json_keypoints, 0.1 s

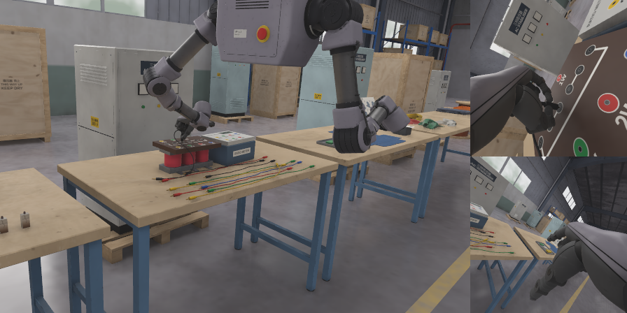R 511 -171 283, 42 43 -80, 61 51 60, 72, tips 15 -12 123, 26 105 125, 5 44 74, -11 40 66, -27 38 60. L 209 620 152, -22 38 -90, -46 -86 -25, 3, tips 13 -30 109, 21 -51 111, 5 -46 62, -12 -43 56, -28 -41 50. Base. Camera -1001 -738 552, 74 62 -26, 65 -75 7
{"right": {"points": [459.7, -223.1, 378.5, 482.5, -194.7, 255.3, 538.7, -147.9, 310.7], "thumb": [15.0, -12.3, 123.0], "index": [25.9, 105.2, 124.5], "middle": [5.0, 43.7, 74.4], "ring": [-11.3, 40.2, 66.1], "little": [-27.1, 37.9, 59.9]}, "left": {"points": [235.4, 575.3, 260.0, 203.8, 610.7, 149.2, 214.1, 630.1, 154.8], "thumb": [13.0, -30.4, 108.7], "index": [21.1, -50.8, 111.0], "middle": [5.0, -45.5, 62.2], "ring": [-11.8, -42.9, 55.7], "little": [-27.8, -40.6, 50.4]}, "base": [0.0, 0.0, 0.000]}

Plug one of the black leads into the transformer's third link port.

{"right": {"points": [459.4, -223.7, 378.6, 482.2, -195.3, 255.4, 538.4, -148.6, 310.7], "thumb": [15.0, -12.0, 123.1], "index": [25.9, 104.4, 124.4], "middle": [5.0, 43.3, 74.6], "ring": [-11.1, 40.0, 66.2], "little": [-26.8, 37.2, 60.5]}, "left": {"points": [228.9, 576.2, 256.5, 203.3, 608.1, 143.2, 212.0, 625.5, 147.9], "thumb": [16.6, -41.6, 104.4], "index": [20.1, -38.9, 102.2], "middle": [5.0, -45.6, 62.2], "ring": [-11.7, -43.0, 55.7], "little": [-27.6, -40.6, 50.3]}, "base": [0.0, 0.1, 0.000]}
